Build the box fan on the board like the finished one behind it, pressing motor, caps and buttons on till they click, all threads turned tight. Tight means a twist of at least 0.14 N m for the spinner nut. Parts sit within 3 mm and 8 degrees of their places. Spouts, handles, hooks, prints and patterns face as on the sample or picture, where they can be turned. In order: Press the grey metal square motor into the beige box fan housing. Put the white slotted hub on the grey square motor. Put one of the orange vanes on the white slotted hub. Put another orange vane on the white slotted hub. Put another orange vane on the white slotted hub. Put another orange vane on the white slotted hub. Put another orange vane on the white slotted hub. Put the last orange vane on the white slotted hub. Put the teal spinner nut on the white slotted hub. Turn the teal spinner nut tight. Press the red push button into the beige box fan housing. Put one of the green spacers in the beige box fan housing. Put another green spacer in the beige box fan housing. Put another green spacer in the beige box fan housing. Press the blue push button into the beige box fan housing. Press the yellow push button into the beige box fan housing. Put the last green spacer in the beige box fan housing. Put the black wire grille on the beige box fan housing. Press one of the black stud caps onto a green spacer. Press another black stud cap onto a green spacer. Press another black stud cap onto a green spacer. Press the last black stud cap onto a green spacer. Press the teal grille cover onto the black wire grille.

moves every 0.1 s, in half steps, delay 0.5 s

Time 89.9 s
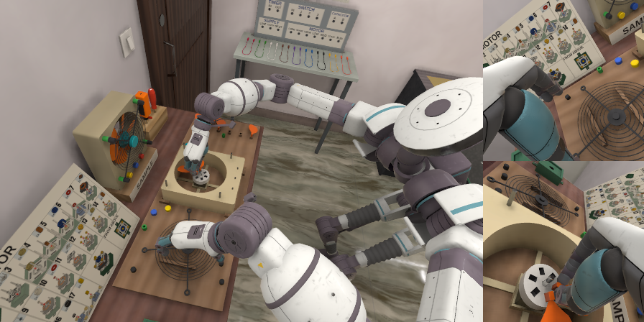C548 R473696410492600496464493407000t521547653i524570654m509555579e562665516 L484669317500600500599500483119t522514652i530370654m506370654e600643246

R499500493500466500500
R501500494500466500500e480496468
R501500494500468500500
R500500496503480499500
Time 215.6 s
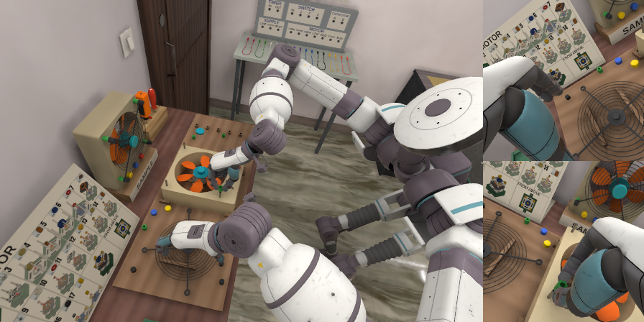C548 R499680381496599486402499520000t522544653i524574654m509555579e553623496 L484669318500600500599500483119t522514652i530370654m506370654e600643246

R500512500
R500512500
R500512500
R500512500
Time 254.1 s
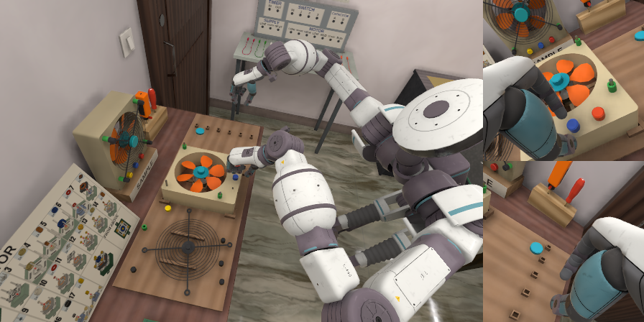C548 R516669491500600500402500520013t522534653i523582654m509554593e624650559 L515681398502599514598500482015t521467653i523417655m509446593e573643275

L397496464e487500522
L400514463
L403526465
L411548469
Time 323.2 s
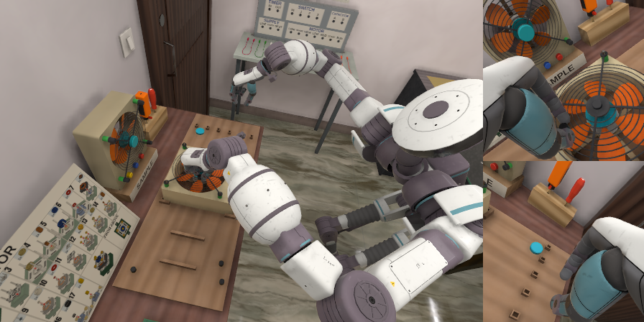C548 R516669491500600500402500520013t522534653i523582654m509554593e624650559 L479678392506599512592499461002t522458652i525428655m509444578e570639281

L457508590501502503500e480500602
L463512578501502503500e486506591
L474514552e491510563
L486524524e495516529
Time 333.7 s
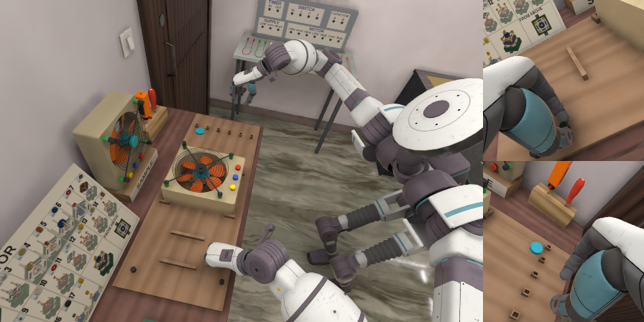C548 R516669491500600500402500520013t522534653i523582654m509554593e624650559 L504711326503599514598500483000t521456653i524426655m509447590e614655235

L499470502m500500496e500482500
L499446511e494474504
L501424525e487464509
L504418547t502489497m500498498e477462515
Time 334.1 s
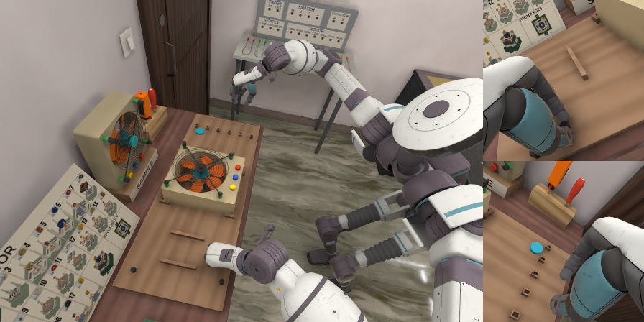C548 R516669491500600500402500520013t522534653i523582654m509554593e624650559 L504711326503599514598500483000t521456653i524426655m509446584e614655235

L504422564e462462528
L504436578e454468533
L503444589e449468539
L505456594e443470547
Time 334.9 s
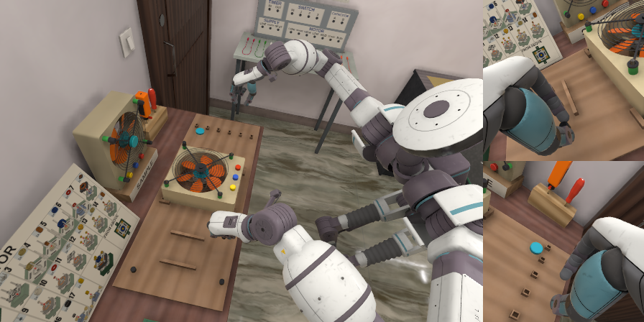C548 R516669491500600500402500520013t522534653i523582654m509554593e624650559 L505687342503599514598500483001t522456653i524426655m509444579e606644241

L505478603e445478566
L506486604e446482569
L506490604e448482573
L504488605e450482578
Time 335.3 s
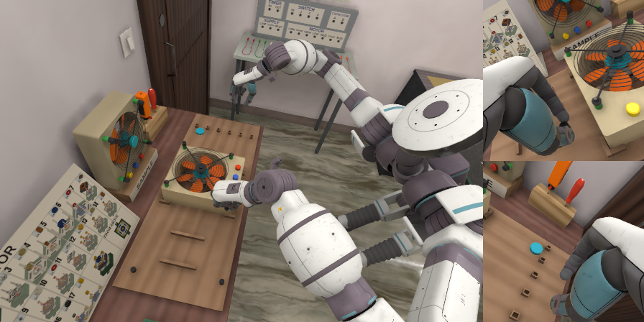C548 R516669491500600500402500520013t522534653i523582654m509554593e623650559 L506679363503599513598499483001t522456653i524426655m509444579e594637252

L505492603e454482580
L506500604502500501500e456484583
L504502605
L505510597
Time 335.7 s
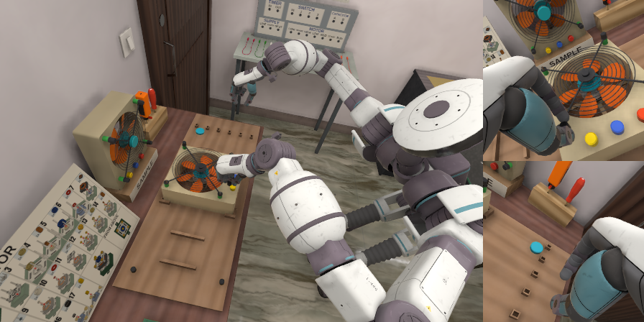C548 R516670491500600500402500520013t522534653i523582654m509554593e624650559 L507675386503599513598499483001t522456653i524426655m509444579e582633266

L505518585e469504572
L503524562e479504552
L502528532e487508527
L502522510
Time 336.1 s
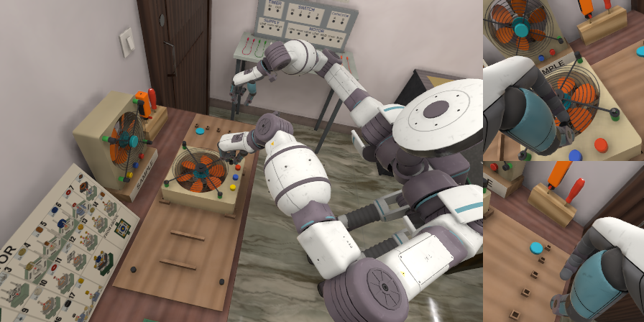C548 R516669491500600500402500520013t522534653i523582654m509554593e624650559 L508674408503599514598499483001t522456653i524426655m509444579e571629284

L500512500
hold
hold
hold
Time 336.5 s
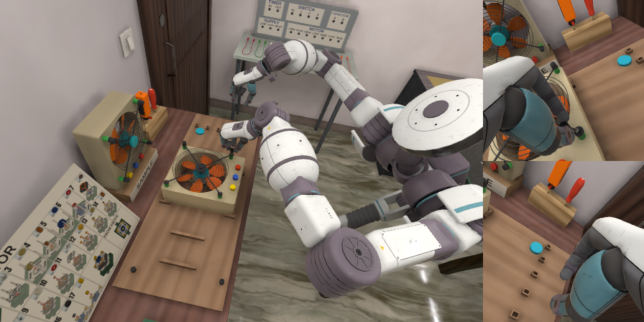C548 R516670491500600500402500520013t522534653i523582654m509554593e624650559 L508678424503599514598499483001t522456653i524426655m509444579e564629299

L502500501
L500502504499500502500
L501504507498500504500
L502504510
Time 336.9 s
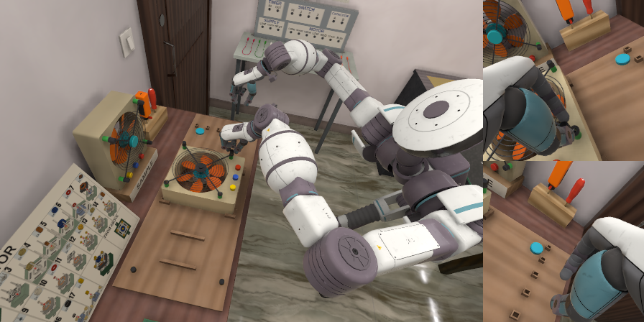C548 R516669490500600500402500520013t522534653i523582654m509554593e624650559 L508680425503599514598500483001t522456653i524426655m509444579e564630300

L503504508499500502500
L501508503
L500510500
L500512500
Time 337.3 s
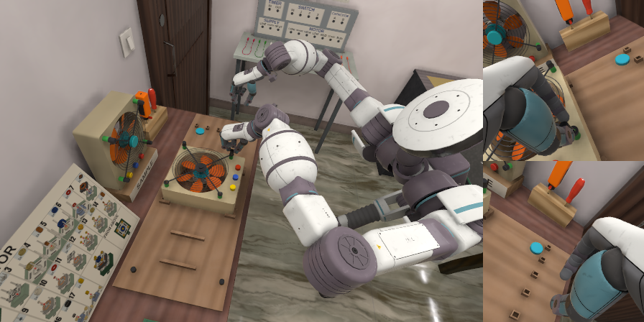C548 R516669490500600500402500520013t522534653i523582654m509554593e624650559 L508681425502599513598501483001t522456653i524426655m509444579e563630300

L500512500
L500512500
hold
L500502500
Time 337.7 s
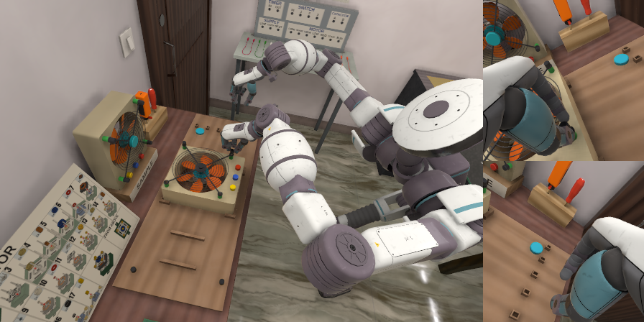C548 R516669491500600500402500520013t522534653i523582654m509554593e624650559 L509682427501599513598502483001t522456653i524426655m509444579e563631302

hold
hold
Lt502494498i501507498
Lt500499500i500501500
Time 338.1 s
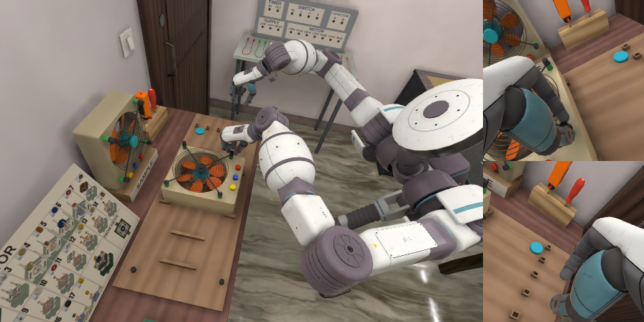C548 R516669491500600500402500520013t522534653i523582654m509554593e624650559 L509684427501599513598502483000t522456653i524426655m509444579e563632301

Lt500501500i500499500
hold
Lt500501500i500499500
Li500499500
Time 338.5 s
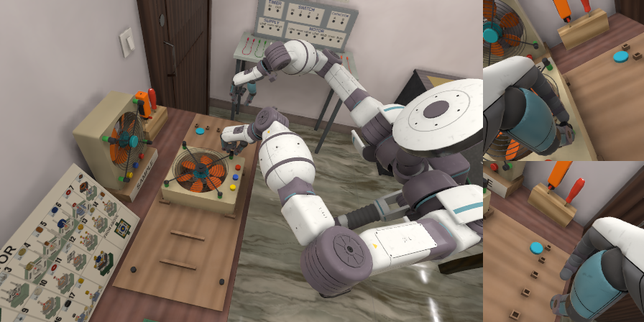C548 R516669491500600500402500520013t522534653i523582654m509554593e624650559 L509684427501599513598502483000t522456653i524426655m509444579e563632301

Lt500504500i500496500
Lt500508499i499493499m500501506
Lt500507500i499495500m500500507
Li499498500m500500507
Lm500500507
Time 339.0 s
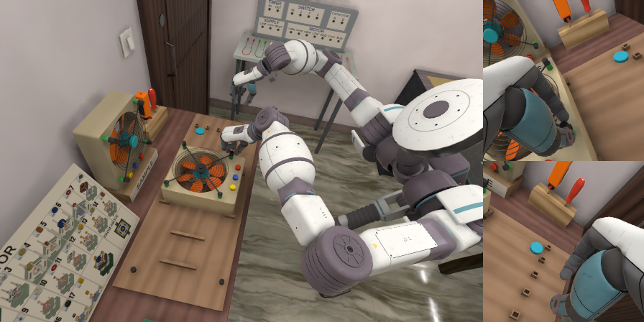C548 R516669491500600500402500520013t522534653i523582654m509554593e624650559 L509684427501599513598502483003t522458653i524424655m509444579e563632301

Lm500500503
L500494500m500500503
L502484501m499500503
L505476498
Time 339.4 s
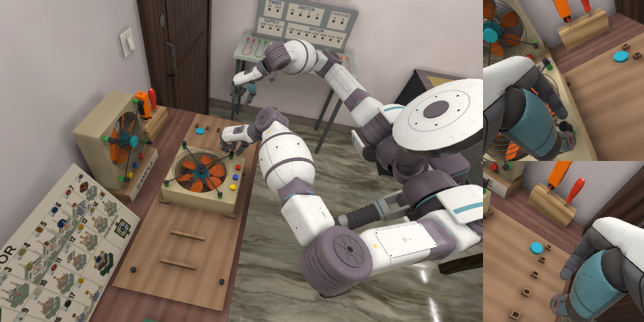C548 R516669491500600500402500520013t522534653i523582654m509554593e624650559 L509684427501599513598502483012t522464653i523418655m509445583e563632301

L513478496e504484491
L521484495501500498500m500500502e507484490
L524492492
L521500493501500498500
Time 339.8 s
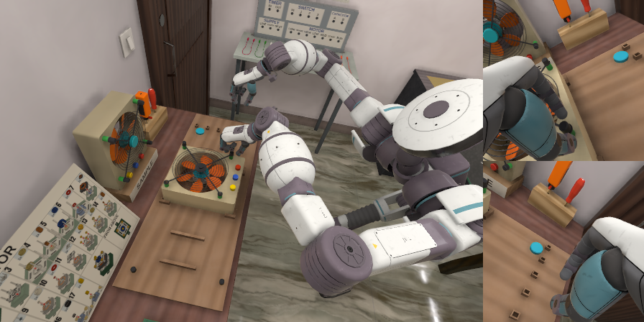C548 R516669491500600500402500520013t522534653i523582654m509554593e624650559 L509684427501599513598502483014t521466653i523418655m509445589e563632302

L511506496
L504512500
L502518501
L500520500501500498500
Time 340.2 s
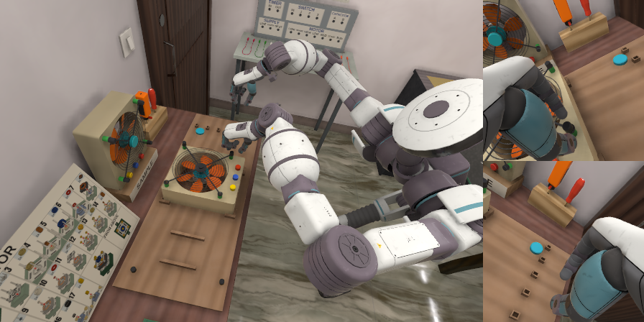C548 R516669491500600500402500520013t522534653i523582654m509554593e624650559 L511680426501599513598501483014t521466653i523418655m508445592e564629300

L501524498
L500532500
L500540500
L500544500
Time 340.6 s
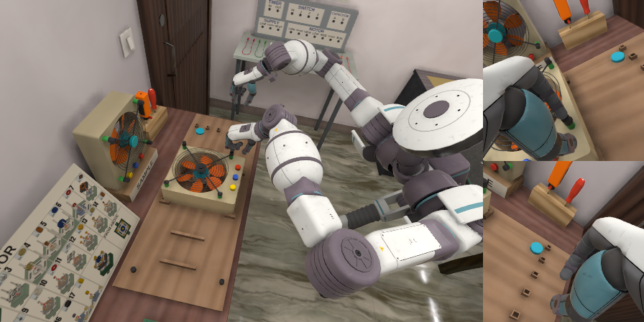C548 R516669491500600500402500520013t522534653i523582654m509554593e624650559 L514681425502599514598501483014t521466653i523418655m508445593e564630299

L500546500
L502534501e496506507
Re500500500 L502506501i499498501e501488507
L500490500
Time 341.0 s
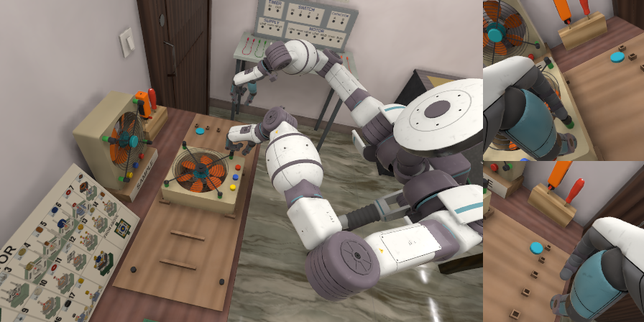C548 R517669490500600500402500520013t522534653i523582654m509554593e624650559 L514681425500599515598502483013t521466653i523419655m508445593e564631298

L498490499
L500492500
Li500501500
hold
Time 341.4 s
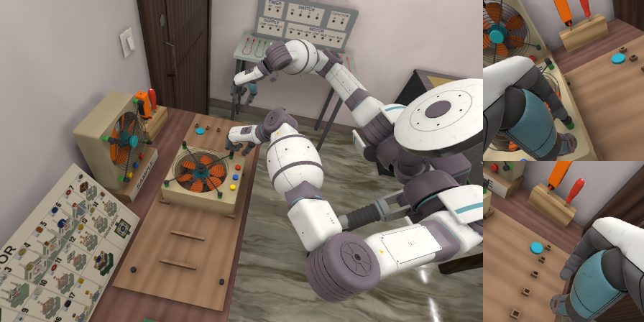C548 R517669490500600500402500520013t522534653i523582654m509554593e624650559 L514682425499599515598504483013t521466653i523419654m508445593e564631298

L500492496
L498476486
L496464462i500499500
L495468428e529488438
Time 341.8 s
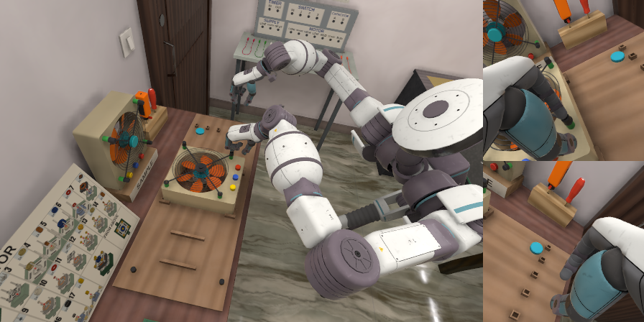C548 R516669491500600500402500520013t522534653i523582654m509554593e624650559 L514680425502599514599500483014t521466653i523418655m508445593e564630299

L491480402e539494417
L490492390
L491504388
L490510390498500499500e549518415
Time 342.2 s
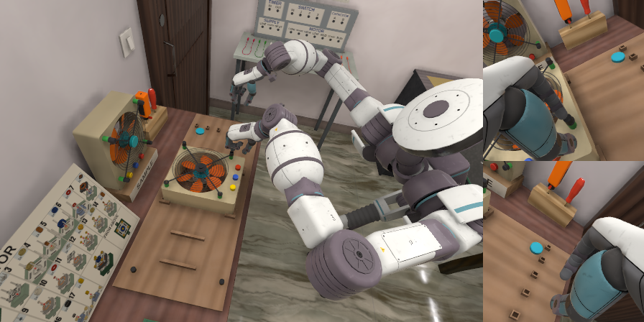C548 R516670491500600500402500520013t522534653i523582654m509554593e624650559 L514678424502599514598500483014t521466653i523418655m508445593e565629297

L490514390e553518417
L492516391e555524420
L492518391e558524424
L489524392e558528428
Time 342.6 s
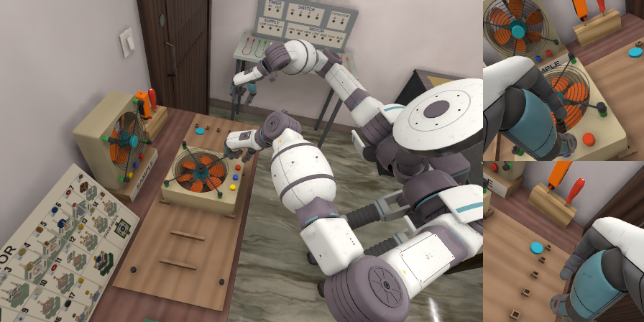C548 R516669490500600500402500520013t522534653i523582654m509554593e624650559 L513673405502599514598500483014t521466653i523418655m508445593e572628282

Re500500500 L489524392e561526432
L491528393e563528436
L490524394e562524444
L493536394e559532449
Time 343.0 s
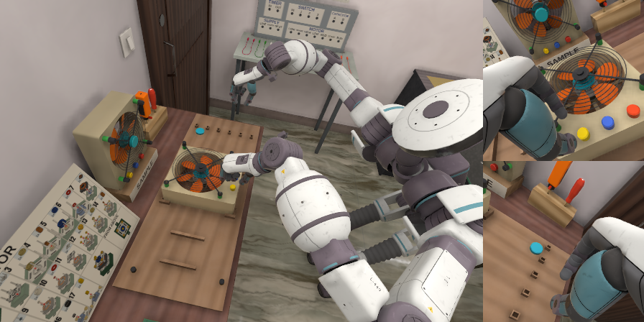C548 R516669491500600500402500520013t522534653i523582654m509554593e624650559 L511676382502599514598500483014t521466653i523418655m508445593e584633263

L490532394e563526451
L491538397e559522458
L490540399
L492546400
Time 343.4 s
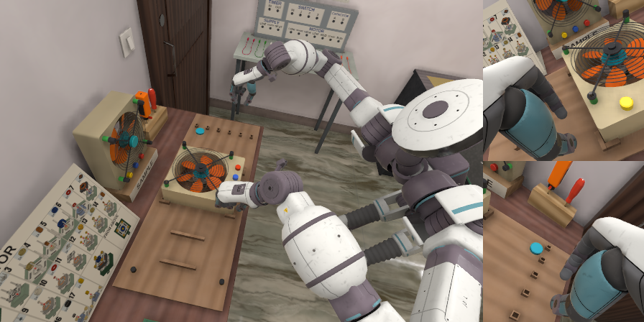C548 R516669491500600500402500520013t522534653i523582654m509554593e624650559 L509680358502599514598501483014t521466653i523418655m508445593e597639248

L492552409
L494558423e540524478
L495558446e524518487
L497548474e515514492
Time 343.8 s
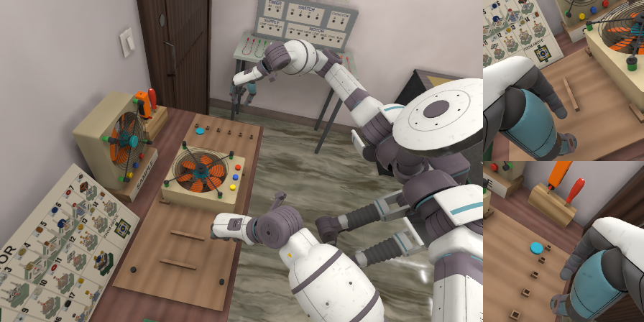C548 R516669491500600500402500520013t522534653i523582654m509554593e624650559 L507688335502599514598500483014t521466653i523418655m508445593e611645238

L499532493
hold
L500504500
hold
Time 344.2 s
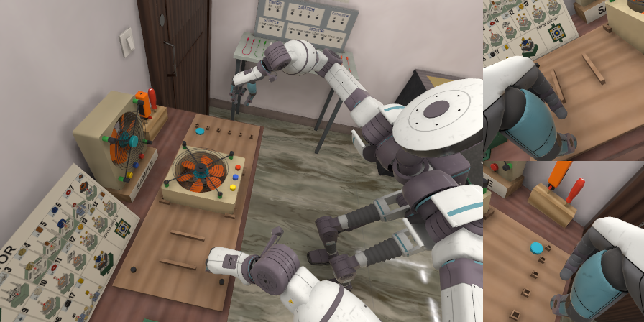C548 R516669490500600500402500520013t522534653i523582654m509554593e624650559 L506699316502599514598500483014t521466653i523418655m508445593e621651231

hold
L500508500
L500518500
L498522499
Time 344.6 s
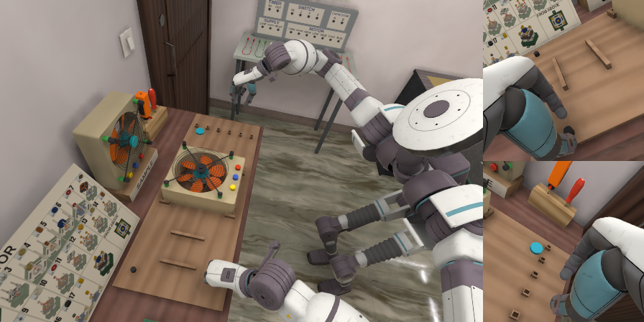C548 R516669491500600500402500520013t522534653i523582654m509554593e624650559 L506706312502599514598500483014t521466653i523418655m508445593e623653231

L498518499
L500510500
hold
hold
Lt500498500i500503500
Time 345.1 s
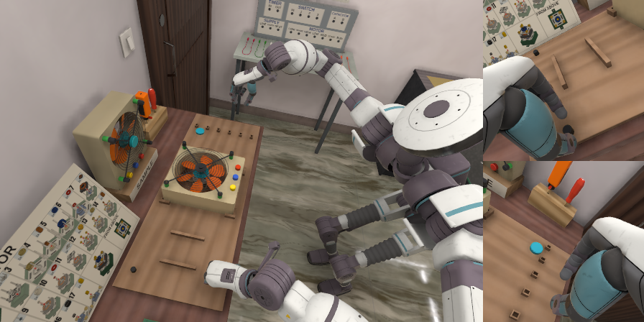C548 R516669491500600500402500520013t522534653i523582654m509554593e624650559 L506708312502599514598500483014t521466653i523418655m508445593e623654231

Lt500494500i501506500
Li501506500
Lt500495500i501506500
Lt500495500i501506500
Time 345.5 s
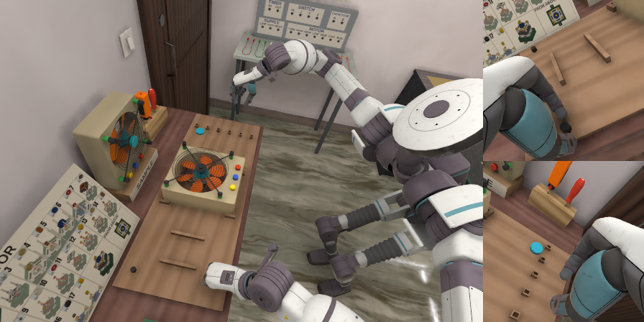C548 R516669491500600500402500520013t522534653i523582654m509554593e624650559 L505711312502599514598500483014t521466653i523418655m508445593e623655231

Lt500495500i501506500
Lt500499499i500502499
Lt500495498i500506498m500501498
Lt501490496i501510496m500501496
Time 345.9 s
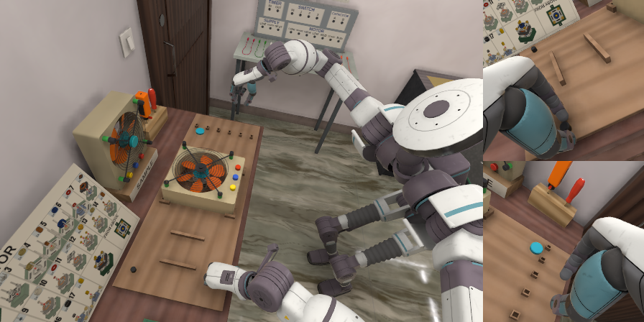C548 R516669491500600500402500520013t522534653i523582654m509554593e624650559 L505711312502599514599500483006t522461653i524423655m508445593e623655231

Lt501488496i502512496
Lm500500496
Lm500500496
Lt501489497m500500496
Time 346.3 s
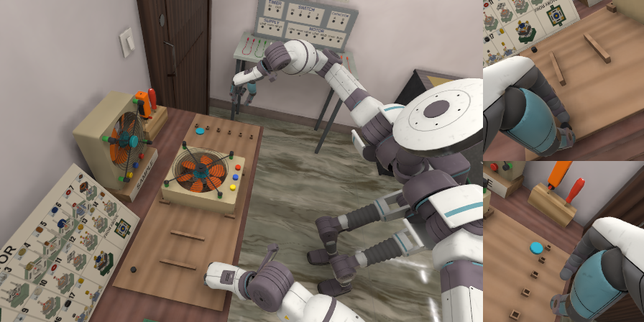C548 R516669491500600500402500520013t522534653i523582654m509554593e624650559 L505711312502599514599500483003t522459654i524426655m508445593e623655231

Lm500500496
hold
L499496502m500500496
L499480506
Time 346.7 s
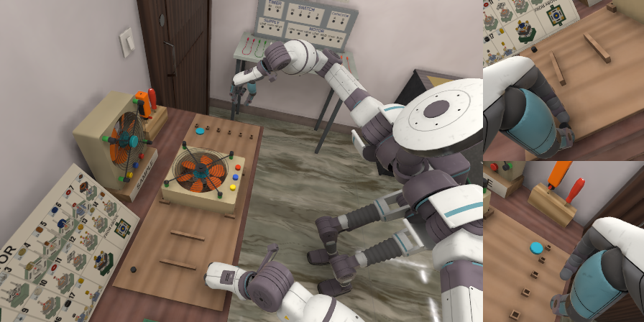C548 R516669491500600500402500520013t522534653i523582654m509554593e624650559 L505711312502599514599500483001t521458653i524428655m508446588e623655231

L497460514m500500496
L497446541
L496442572t502489497m500499498e454468526
L492444592
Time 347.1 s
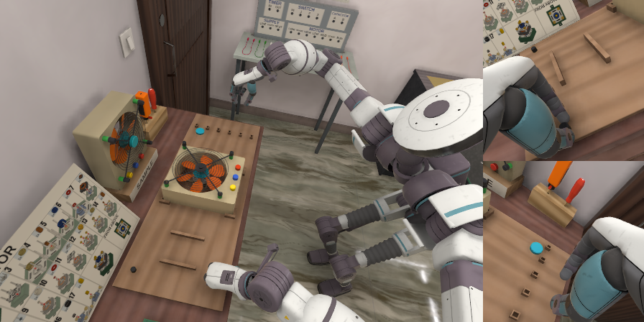C548 R516669491500600500402500520013t522534653i523582654m509554593e624650559 L505711312502599514599500483001t521458653i524428655m508446584e623655231

L490448596
L492452597e436472544
L491452598e437466547
L492456601e437470549
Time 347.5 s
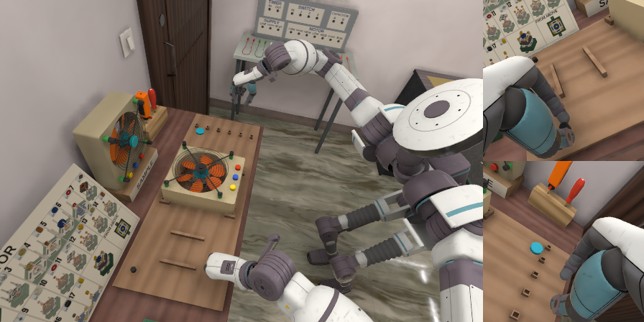C548 R516669490500600500402500520013t522534653i523582654m509554593e624650559 L505702318502599514599500483001t521458653i524428655m509446580e620653232

L492458601e437472554
L492458601e437472560
L490464600e441472560
L491470594e446476560
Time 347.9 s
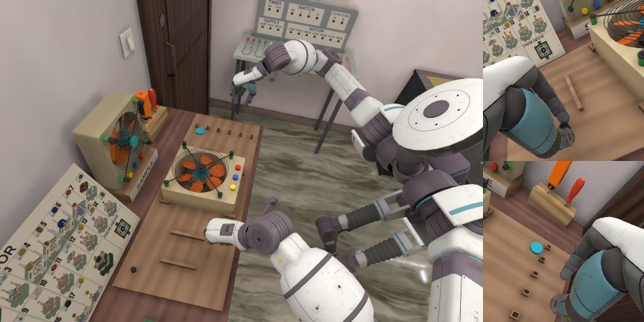C548 R516669491500600500402500520013t522534653i523582654m509554593e624650559 L503691339502599514599500483001t522458653i524428655m508445579e607646240

L495480582e452484556
L496498556e468496538
Re502496501 L496512530502500501500e484502519
L499510511
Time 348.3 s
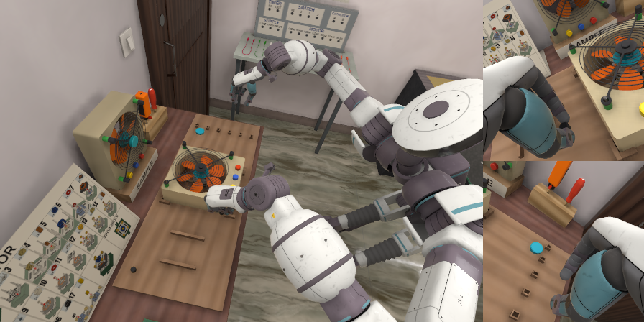C548 R516669491500600500402500520013t522534653i523582654m509554593e624650559 L501682361503599514598500483001t522458653i524428655m508445579e593640252

hold
hold
L498500499
hold
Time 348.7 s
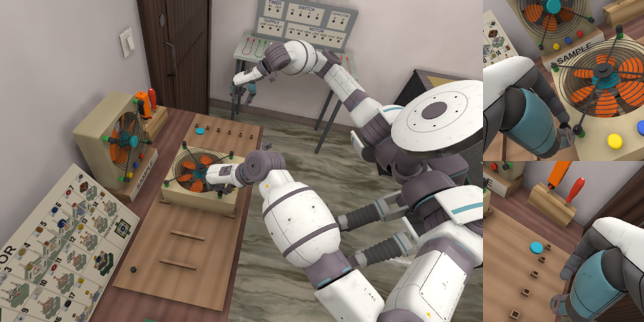C548 R516670491500600500402500520013t522534653i523582654m509554593e623651559 L499679376503599513599500483001t522458653i524428655m508445579e583636263

hold
L502500501
L500502504499500502500
L498504508
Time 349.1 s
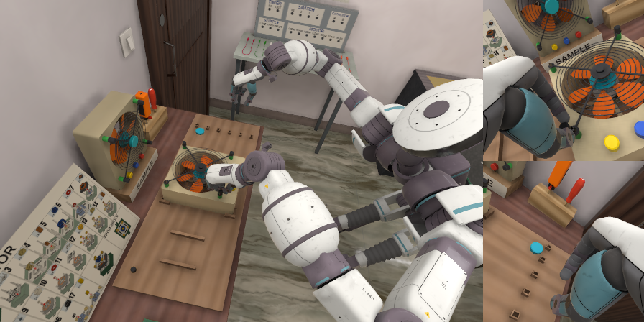C548 R516669491500600500402500520013t522534653i523582654m509554593e624650559 L499680377502599514598500483001t522458653i524428655m508445579e583637264

L500506509498500504500
L501506507
L501508503
L500510500
L500512500
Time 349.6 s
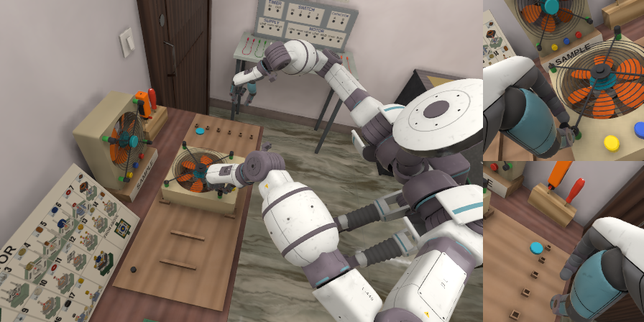C548 R516669490500600500402500520013t522534653i523582654m509554593e624650559 L499680377502599514598501483001t522458653i524428655m508445579e582637264

L500512500
L500512500
hold
hold
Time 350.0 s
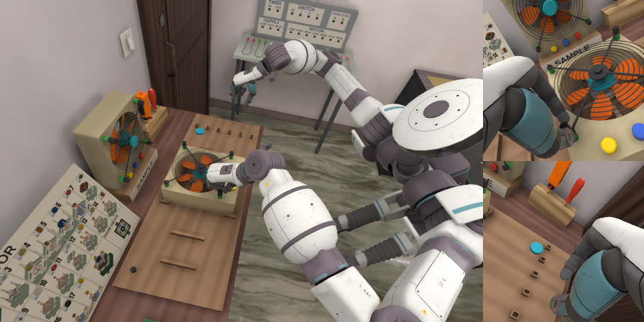C548 R516669491500600500402500520013t522534653i523582654m509554593e624650559 L499682378500599513598502483001t522458653i524428655m508445579e582637265

L500500500
hold
Lt502492498i501508498
Lt500497499i500503499
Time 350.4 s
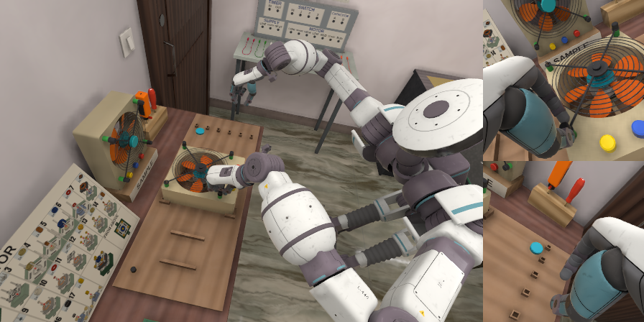C548 R516669491500600500402500520013t522534653i523582654m509554593e624650559 L499684378500599513598502483001t522458653i524428655m508445579e582639265

Lt500501500i500499500
hold
Lt500501500
Lt500501500i500499500
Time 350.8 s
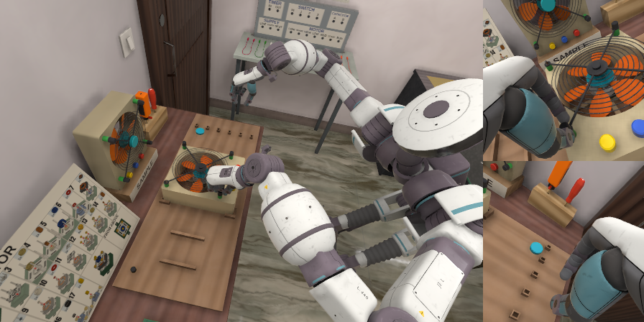C548 R516669491500600500402500520013t522534653i523582654m509554593e624650559 L499684378500599513598502483001t522458653i524428655m508445579e582639265

Lt500503500i500497500
Lt500506500i499493499m500500502
Li499494500m500500505
Lt500503500m500503507
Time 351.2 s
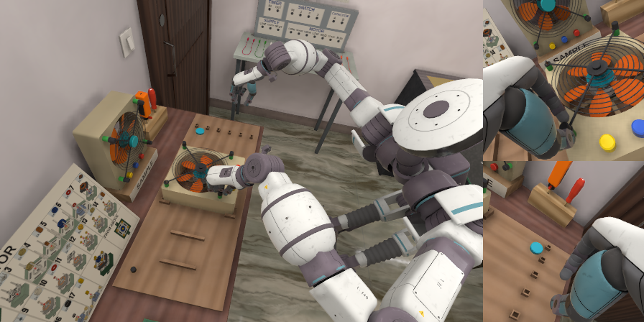C548 R516669491500600500402500520013t522534653i523582654m509554593e624650559 L499684378500599513598502483004t522459653i524426655m508445579e582639265

L500498500m500501508
L500488500m500499505
L503478499m500499505
L511476496501500498500
